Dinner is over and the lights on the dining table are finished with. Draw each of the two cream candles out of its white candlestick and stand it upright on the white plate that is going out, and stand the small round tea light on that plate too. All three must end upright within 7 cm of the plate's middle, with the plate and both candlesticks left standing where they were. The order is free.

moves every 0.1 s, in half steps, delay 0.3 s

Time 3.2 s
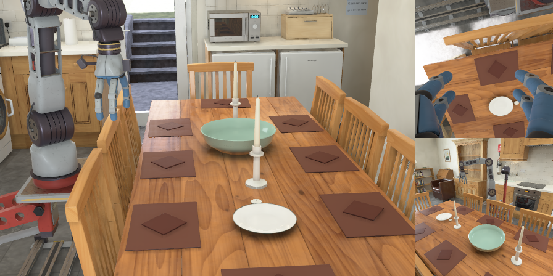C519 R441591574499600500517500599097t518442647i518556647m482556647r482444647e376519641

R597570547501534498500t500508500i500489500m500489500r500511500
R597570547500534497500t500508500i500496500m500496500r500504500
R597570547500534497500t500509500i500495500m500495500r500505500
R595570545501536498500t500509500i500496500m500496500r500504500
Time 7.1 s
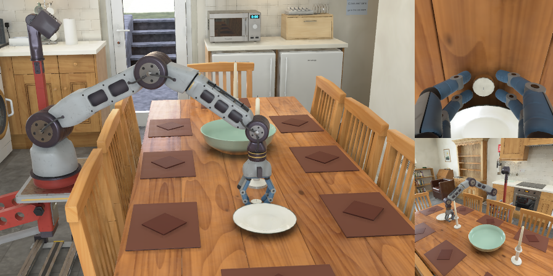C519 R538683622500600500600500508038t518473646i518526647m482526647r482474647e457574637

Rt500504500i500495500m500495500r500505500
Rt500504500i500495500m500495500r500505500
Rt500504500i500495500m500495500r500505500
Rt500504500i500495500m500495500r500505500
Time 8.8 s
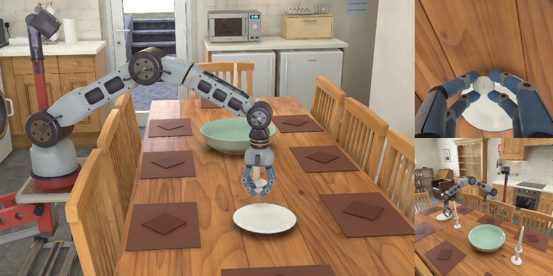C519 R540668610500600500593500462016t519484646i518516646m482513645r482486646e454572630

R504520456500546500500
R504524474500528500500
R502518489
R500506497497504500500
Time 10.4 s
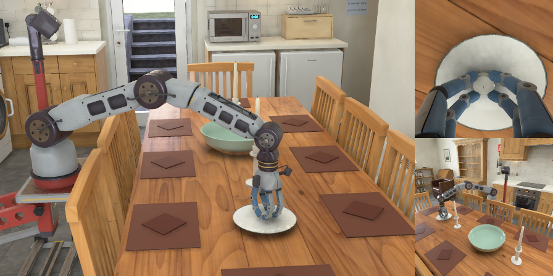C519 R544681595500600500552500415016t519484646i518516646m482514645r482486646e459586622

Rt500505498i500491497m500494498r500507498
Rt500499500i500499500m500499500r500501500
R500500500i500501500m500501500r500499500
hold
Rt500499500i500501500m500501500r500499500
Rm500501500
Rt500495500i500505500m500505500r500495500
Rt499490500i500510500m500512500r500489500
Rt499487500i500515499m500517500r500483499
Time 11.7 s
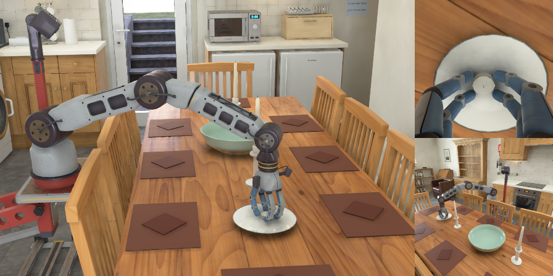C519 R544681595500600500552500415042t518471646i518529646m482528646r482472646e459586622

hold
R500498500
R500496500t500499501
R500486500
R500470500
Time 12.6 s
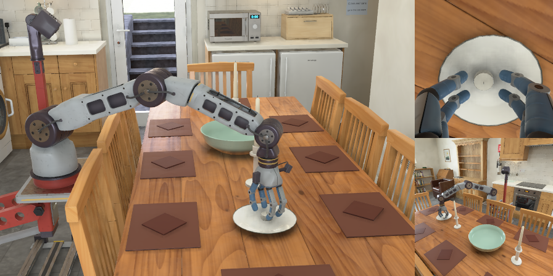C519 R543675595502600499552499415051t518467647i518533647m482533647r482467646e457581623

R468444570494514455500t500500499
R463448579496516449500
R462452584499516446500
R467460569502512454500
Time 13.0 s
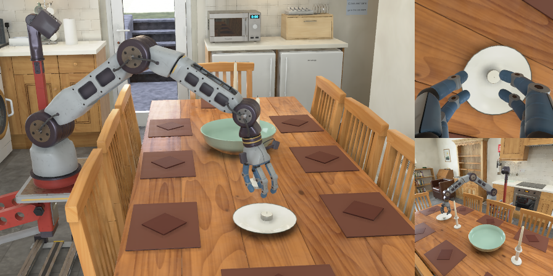C519 R539660607528596493541481411050t518467647i518533647m482533647r482467646e441554633

R477474551505508467500
R483480541505506473500
R483478538504506471500
R478472550507506464500
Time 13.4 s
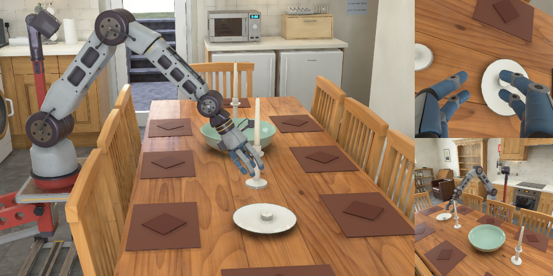C519 R533651622557582490525471408051t518467646i518533647m482533647r482467646e427539641

R473464571512506452500
R470456587519504445500
R470454587521502442500
R474454586525498440500
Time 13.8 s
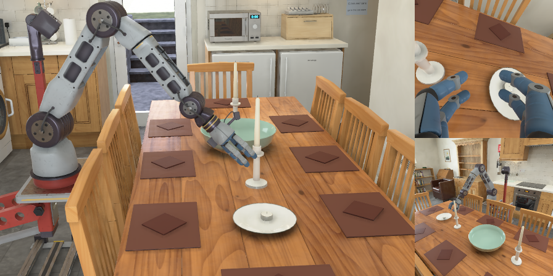C519 R529645633576564490512471405050t518467646i518533647m482533647r482467646e419533646

R479456585527494441500
R489460580527492447500
R501464572526492454500
R515474553520492464500
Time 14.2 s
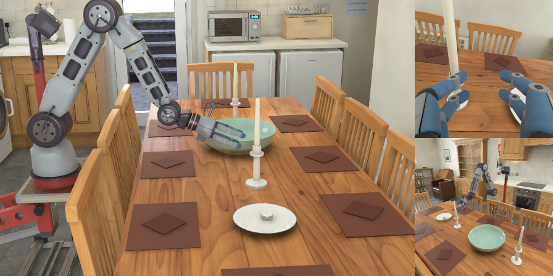C519 R524634651596528499503485401050t518467646i518533647m482533647r482467646e419533652

R527484534512494476500
R525494517508496488500
R513498506
hold
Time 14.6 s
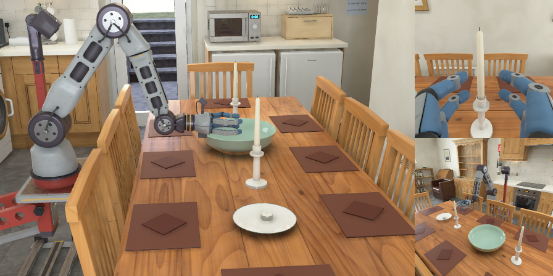C519 R526627663600502506506499400051t518467646i518533647m482533647r482467646e427538657

hold
R503500500m500499499
R516498500t500503500i500496500m500496499r500503500
R530498502t500504500i500495500m500495500r500504500
R547498501t500504500i500495500m500495500r500504500
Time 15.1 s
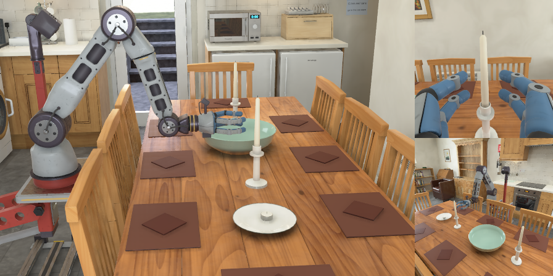C519 R528626664600500507507500400051t518467646i518533647m482533647r482467646e428539657

R556498503t500504500i500495500m500496500r500504500
R548500502t500504500i500495500m500495500r500504500
R534500503t500504500i500495500m500495500r500504500
R517500502t500504500i500495500r500504500
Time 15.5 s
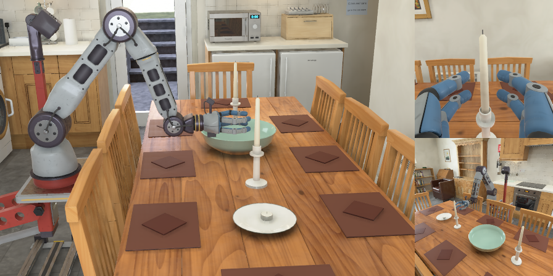C519 R535626664600500507507500400042t518470646i518529647m482529647r482470646e431541657

Rt500504500i500495500m500495500r500504500
Rt500504500i500495500m500495500r500504500
Rt500504500i500495500r500504500
Rt500504500i500495500m500495500r500504500
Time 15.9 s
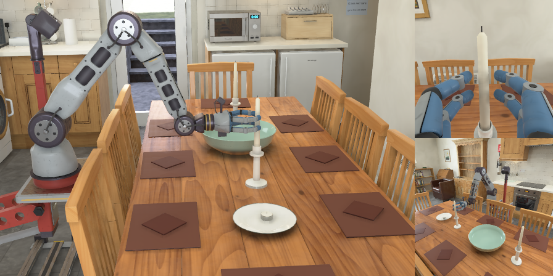C519 R541626665600500507507500400032t518475646i518523647m482524646r482475646e433543658

Rt500504500i500495500m500495500r500504500
Rt500504500i500495500r500504500
Rt500504500i500495500m500495500r500504500
Rt500504500i500495500m500495500r500504500
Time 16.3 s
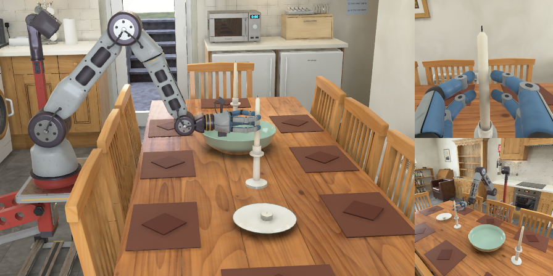C519 R541626665600500507507500400021t518480646i518517647m482518646r482479646e433543658

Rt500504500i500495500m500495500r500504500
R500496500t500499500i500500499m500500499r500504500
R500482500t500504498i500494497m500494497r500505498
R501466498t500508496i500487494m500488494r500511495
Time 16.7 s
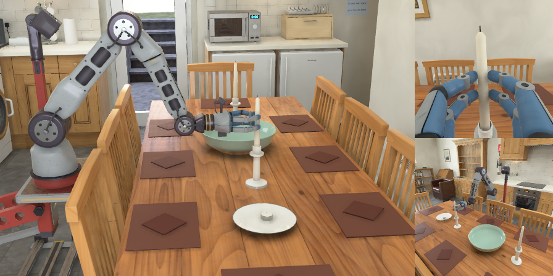C519 R541626665600500507507500400014t518484647i518513647m482514647r482483646e433543658

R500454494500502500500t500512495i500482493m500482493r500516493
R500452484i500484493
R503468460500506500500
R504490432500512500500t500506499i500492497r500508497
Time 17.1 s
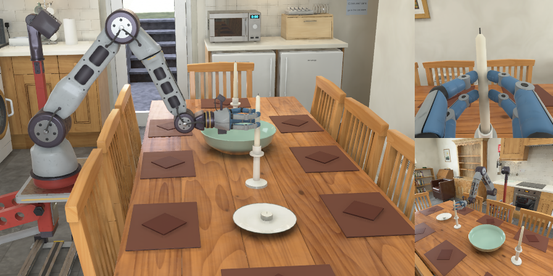C519 R542621665600500507507500400010t518485646i518511646m482513646r482485646e429539657

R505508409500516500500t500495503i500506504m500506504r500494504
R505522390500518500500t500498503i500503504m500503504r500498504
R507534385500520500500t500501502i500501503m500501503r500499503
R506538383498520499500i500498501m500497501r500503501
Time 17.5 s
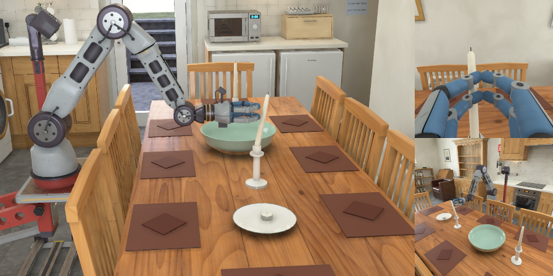C519 R542616654600500500500500400000t518491644i518503643m482504643r482492643e426538652

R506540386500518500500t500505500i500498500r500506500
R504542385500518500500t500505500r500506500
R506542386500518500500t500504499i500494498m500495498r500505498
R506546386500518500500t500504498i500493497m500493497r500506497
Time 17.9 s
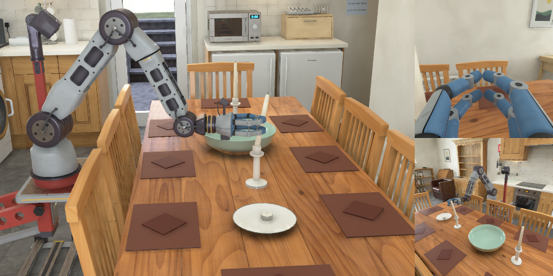C519 R543623629599500487487500401000t518491647i518505647m482506647r482491647e432543642

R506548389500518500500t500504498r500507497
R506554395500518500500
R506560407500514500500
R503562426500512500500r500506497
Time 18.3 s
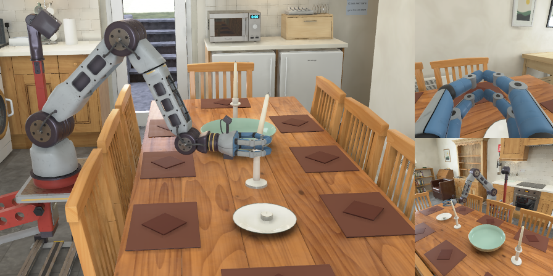C519 R544632604597500474474500403000t518492647i518505647m482505647r482493647e439551631

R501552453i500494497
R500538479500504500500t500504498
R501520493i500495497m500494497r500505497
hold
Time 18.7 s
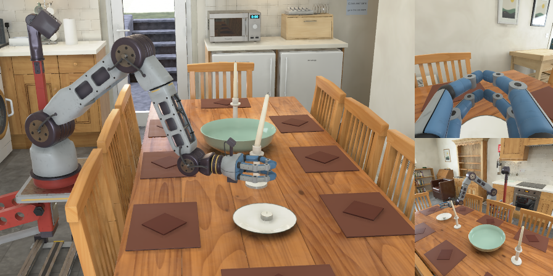C519 R545645585594500465465500406000t518493647i518505647m482505647r482493647e445562622

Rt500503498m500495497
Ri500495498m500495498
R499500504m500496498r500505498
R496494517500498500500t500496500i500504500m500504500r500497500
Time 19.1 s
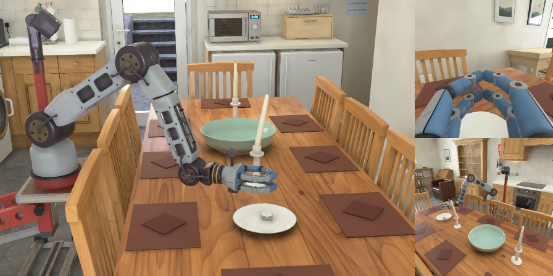C519 R545649584593500464464500407000t518493646i518505646m482505646r482492646e446564622

R490486536502496501500t500483501i500518501m500519501r500483501
R480474562502492504500t500476500i500528500m500528500r500474500
R474468586502488507500t500478500i500525500m500525500
R469460603502486507500
R469458613503484505500
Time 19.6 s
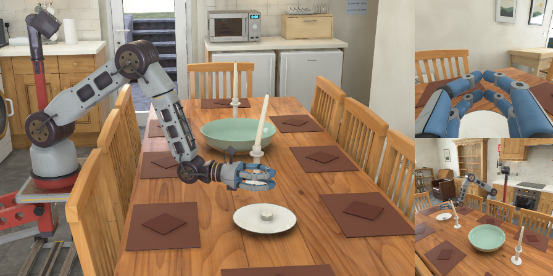C519 R544647589594501466466501406014t518483647i518513647m482513647r482485647e444560626

R467454617502482507500t500499500
R469454619502480507500
R469454619502480507500t500501500m500499500r500501500
R472458618502480507500m500499500
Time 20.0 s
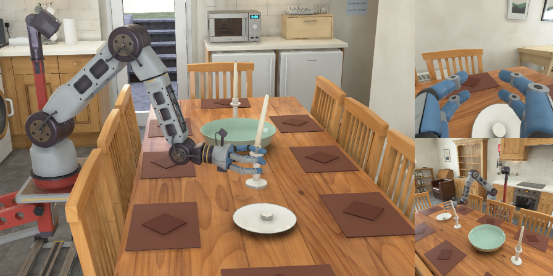C519 R537638612597506477476501403051t518466646i518533647m482533646r482467647e436547637

R476456619502480507500i500499500
R482458619501478508500
R491460611501480508500
R503468595500482506500
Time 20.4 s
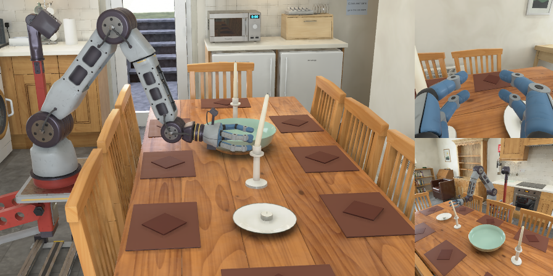C519 R531629638599511491490501400051t518467646i518534647m482533646r482467647e424536649

R515482566500488503500
R521492537500492503500
R515498516
hold
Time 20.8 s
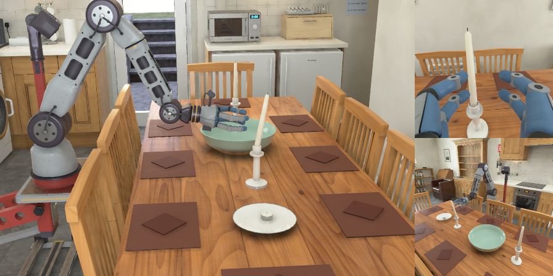C519 R530621660599516504504501400050t518467646i518533647m482533646r482467647e417532656

hold
hold
R516500500t500503500i500497500m500497500r500503500
R534502500t500505500i500495500m500495500r500505500
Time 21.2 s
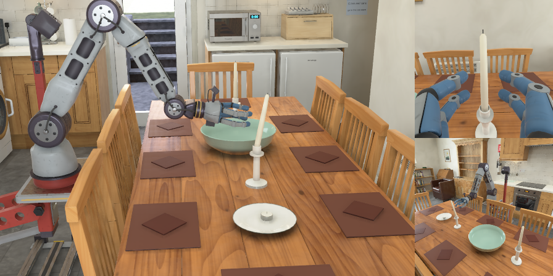C519 R532621664598517506506501400050t518467646i518533647m482533646r482467647e418532657

R551506502502500501500
R558508503t500505500i500495500m500495500r500505500
R550506503t500505500i500495500m500495500r500505500
R533506502t500505500i500495500m500495500r500505500
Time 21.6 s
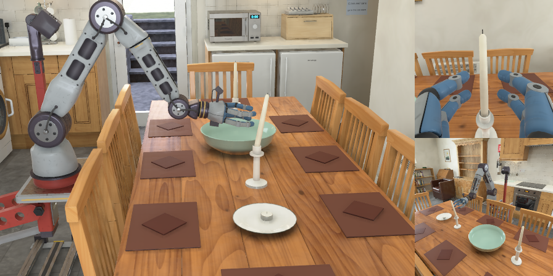C519 R539621664598517506506502400042t518471647i518529647m482529647r482471647e421534657

R516502500t500505500i500495500m500495500r500505500
Rt500505500i500495500m500495500r500505500
Rt500505500i500495500m500495500r500505500
Rt500505500i500495500m500495500r500505500
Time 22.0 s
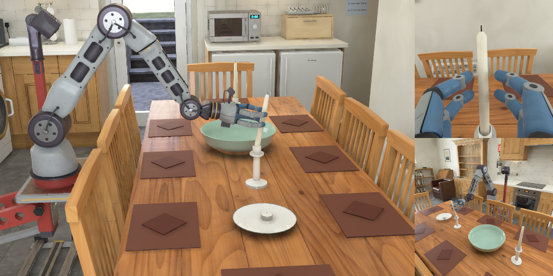C519 R547623664598518506506502400031t518477647i518524647m482524646r482476647e426537657

Rt500505500i500495500m500495500r500505500
Rt500505500i500495500m500495500r500505500
Rt500505500i500495500m500495500r500505500
Rt500505500i500495500m500495500r500505500
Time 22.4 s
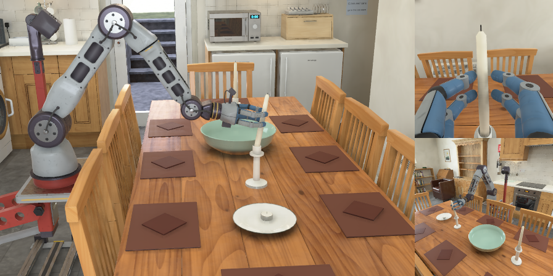C519 R547623664598517506506502400019t518483646i518518647m482518646r482482647e426537657

Rt500499500i500498500m500499500r500505500
Rt500504499i500494498m500494498r500506498
Rt500508497i500487495m500488495r500511495
Rt500512494i500483492m500483492r500516492
R500498500t500511495
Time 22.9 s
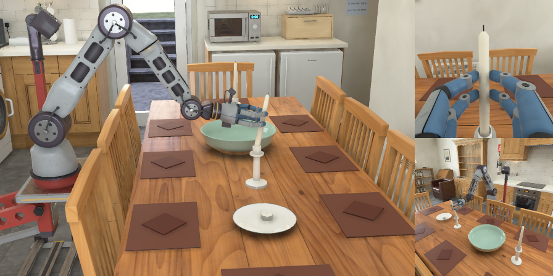C519 R547623664598517506506502400013t518486647i518515647m482515647r482485647e426537657

R503486500m500484493
R507470498
R506462490500502500500
R507466477500504497500
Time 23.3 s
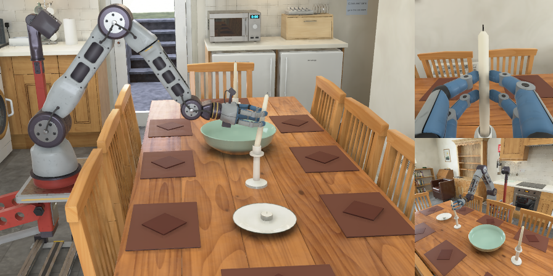C519 R547622664598517506506502400010t518487646i518514646m482514646r482486646e425537657

R503480450500508497500
R503500423500512494500
R498516401500516494500
R496530391498518493500
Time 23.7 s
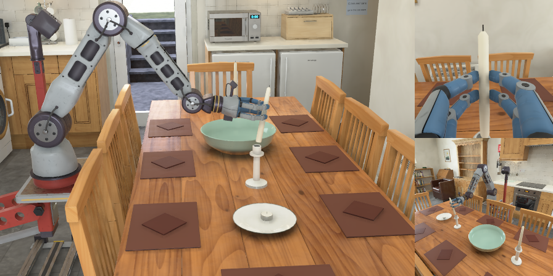C519 R548615659599516503503502400010t518487646i518514646m482514646r482486646e422535655

R496534388498518493500
R496540388498518493500
R496538388499518492500
R495542390498518493500
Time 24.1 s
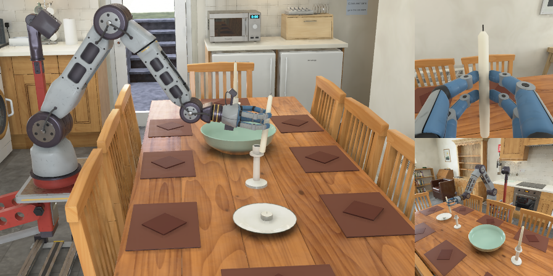C519 R548620636599512491491501400010t518487646i518514646m482514646r482486646e427538647

R495544390498518493500
R495546390498518493500
R495552393497518495500
R495554398497516495500
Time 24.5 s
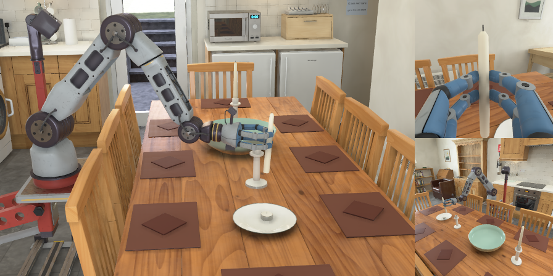C519 R546629612597506478478501402010t518487646i518514646m482514646r482486646e434546637

R496560412497514495500
R498560429498510496500
R498550459500506497500
R499536480498504499500
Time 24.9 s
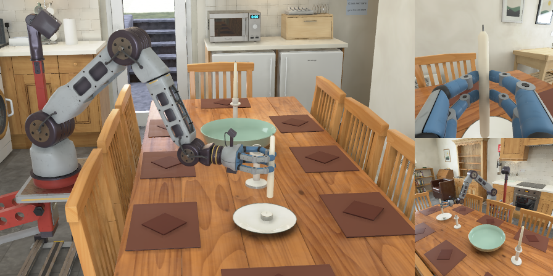C519 R545640590595502467467500405010t518487646i518514646m482514646r482486646e442557626

R501520496498502499500
hold
hold
hold
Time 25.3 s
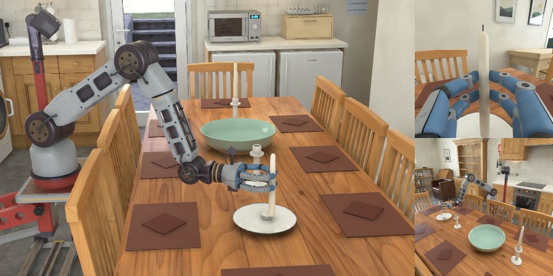C519 R545649584593500465465500407010t518487646i518514646m482514646r482486646e446564621

R500512500
R500524500
R500532500
R499528502
R500522500
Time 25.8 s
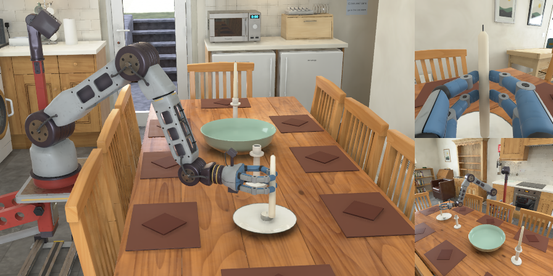C519 R545650584593500464464500407010t518487646i518514646m482514646r482486646e447566621

R500516500
hold
hold
Rt500508497i500489496m500489496r500512496
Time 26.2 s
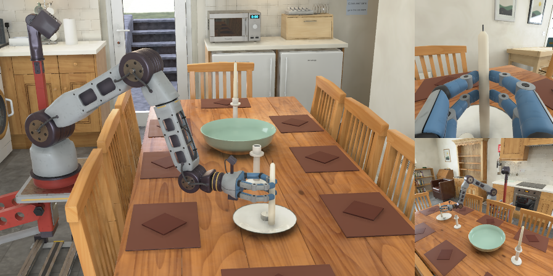C519 R545656584593500464464500407010t518487646i518514646m482514646r482486646e449570620

R500500500t500503499i500496499m500496499r500504499
Rt500499500i500501500m500501500r500499500
hold
Rt500499500
Ri500501500m500501500r500499500
Rt500497500i500503500m500503500r500497500
R497500500t500492500i500507500m500507500r500493500
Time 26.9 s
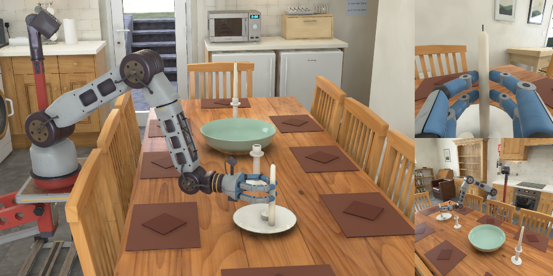C519 R545656584593500464464500407015t519485647i518516646m482516646r482484647e449570620

R482498506t500489500i500510500m500510500r500490500
R466494515t500488500i500512500m500512500r500488500
R448490529500498500500t500489500i500512500m500512500r500488500
R441486547500496500500
R446480578500492500500
R457478605500486500500t500498500
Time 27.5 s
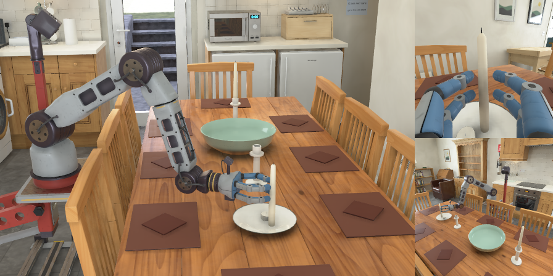C519 R540655586594500465465500406037t519473647i518526647m482527646r482474647e448566621

R469476621500482500500
R478476626500480500500
R487476629500478500500
R490476628500478500500
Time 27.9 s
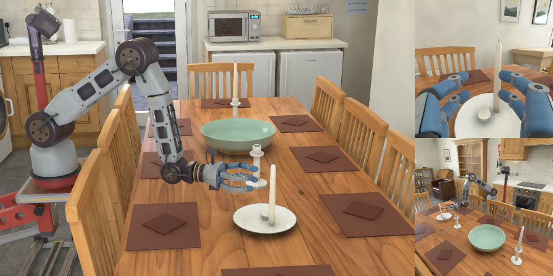C519 R529651604596500472472500404049t519467647i518533647m482533646r482467647e445558631

R492476628500476500500
R492478628500476500500
R492478628501476498500
R494478629501476498500
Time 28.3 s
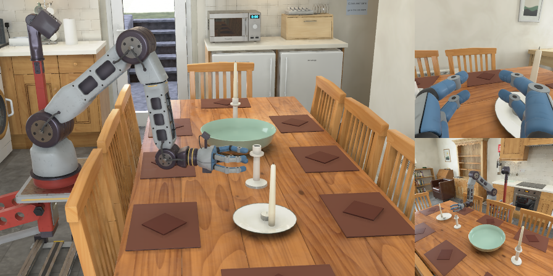C519 R527646632599500487487500401050t519467647i518533647m482533646r482467647e442553645

R495478628500476500500
R494478629500476500500
R492480628500476500500
R492482628500476500500
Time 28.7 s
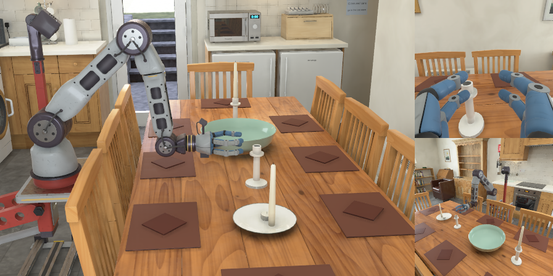C519 R525641660600500504504500400050t519467647i518533647m482533646r482467647e439549658

R494482629500476500500
R494482629500476500500
R494482629500476500500
R494486629500476500500
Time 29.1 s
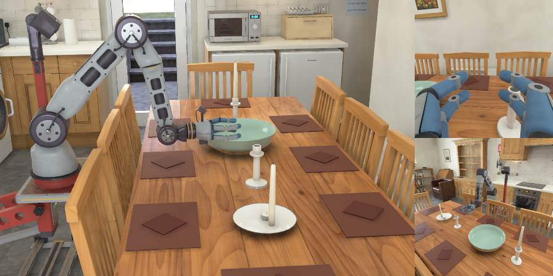C519 R524637689598500521521500402050t519467647i518533647m482533646r482467647e434546671

R494486629500478500500
R494488629500478500500
R494488629500478500500
R494490629500480500500
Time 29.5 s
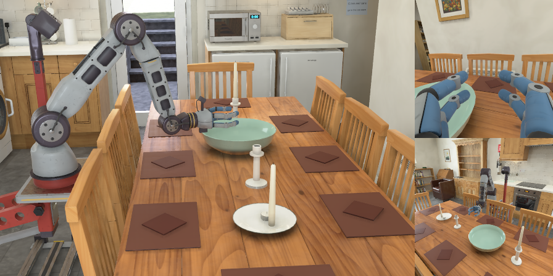C519 R522633717593500537537500407050t519467647i518533647m482533646r482467647e430546682

R494490629500480500500
R494492629499482502500
R495492631499482502500
R494492632500482500500
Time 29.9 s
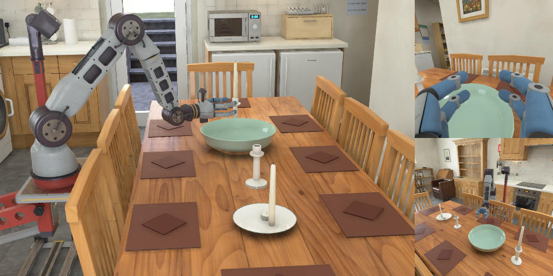C519 R521631745586500550550500414050t519467647i518533647m482533646r482467647e428548692

R495494631500482500500
R495492631500484500500
R498494631500486500500
R501494630500486500500
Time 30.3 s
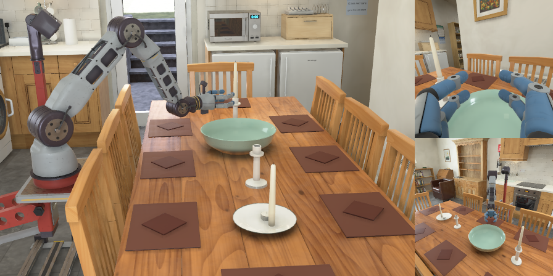C519 R520629774579500561561500421050t519467647i518533647m482533646r482467647e426553703

R504494630500486500500
R508494628500488500500
R511496618500490500500
R517496602500492500500
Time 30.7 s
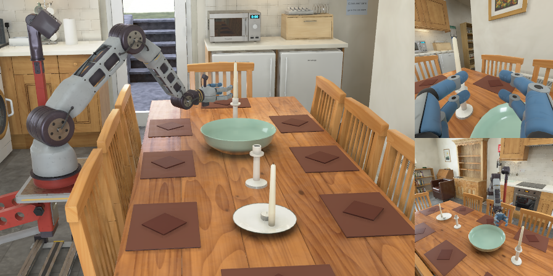C519 R519628803572500569569500428050t519467647i518533647m482533646r482467647e426562714

R519498572500494500500
R519500545
R511500520
R505500507
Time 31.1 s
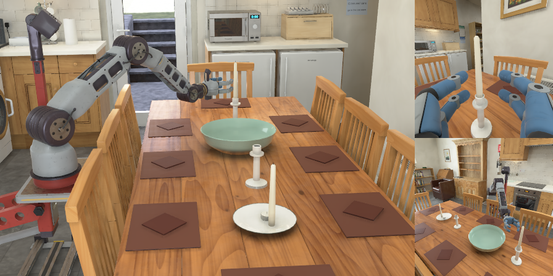C519 R522627827568500574574500432050t519467647i518533647m482533646r482467647e427574723

hold
hold
hold
R501500498
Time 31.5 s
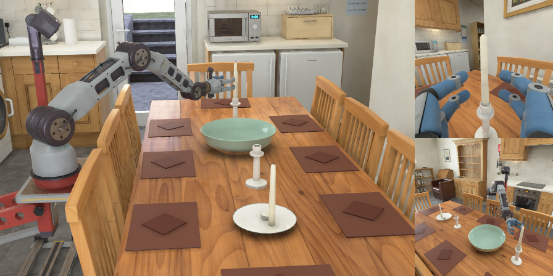C519 R524627831567500574574500433050t519467647i518533647m482533646r482467647e428577724

R501500498
R501500498
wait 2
R511500512t500504500i500497500m500497500r500503500
R523498525t500505500i500495500m500495500r500505500
R534500537t500505500
